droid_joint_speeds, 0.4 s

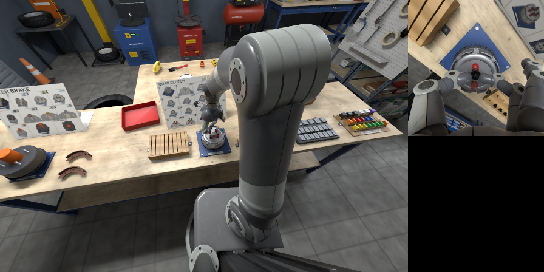R joints -26 16 -15 117 -9 56 30, 505 98 122, 0 0 -100, 79 -61 0, 13, tips 0 -20 158, 30 101 173, 0 16 160, -30 101 174. Torso joints 747. Camera 12 154 745, 58 -2 -82, -4 -100 0

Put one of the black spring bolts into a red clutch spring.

[0.01, 0.03, 0.01, 0.02, 0.03, -0.06, 0.01, 1.00, 0.000, 0.000, 0.000, 0.000, 0.000, 0.000, 0.000, 0.000, 0.000, 0.000, 0.000, 0.000, 0.000]
